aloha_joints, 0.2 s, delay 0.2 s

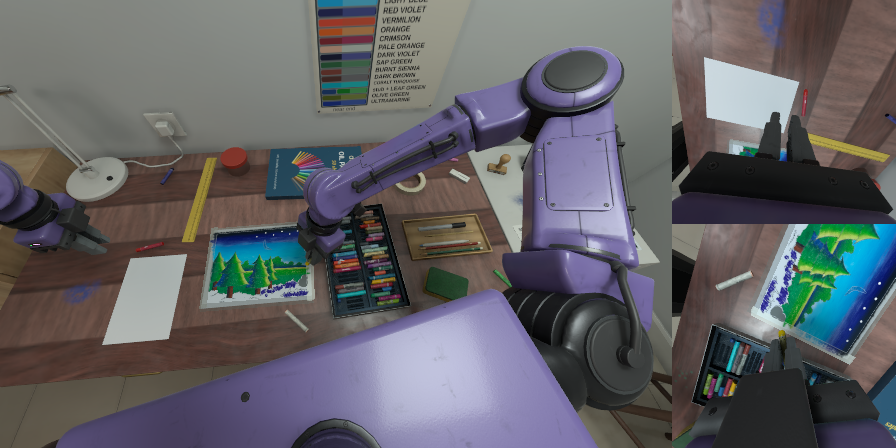R joints 111 33 58 125 -62 -59 -17, 340 -34 82, -10 24 -97, 91 42 1, 9. L joints 109 77 69 104 -54 -104 -40, 474 404 143, 0 0 -100, 99 -15 1, 14. Torso joints 687. Base. Head -17 61. Camera 113 -19 635, 47 -14 -87, -29 -96 0
[1.903, 1.348, 1.196, 1.812, -0.944, -1.811, -0.701, 0.15, 1.932, 0.576, 1.015, 2.190, -1.086, -1.033, -0.293, 0.10, 0.687, 0.000, 0.000, 0.000, -0.294, 1.063]

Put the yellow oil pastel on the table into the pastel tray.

[1.901, 1.348, 1.196, 1.811, -0.946, -1.810, -0.703, 0.15, 1.994, 0.780, 0.810, 2.158, -1.261, -0.910, 0.038, 0.07, 0.687, 0.000, 0.000, 0.000, -0.293, 1.062]
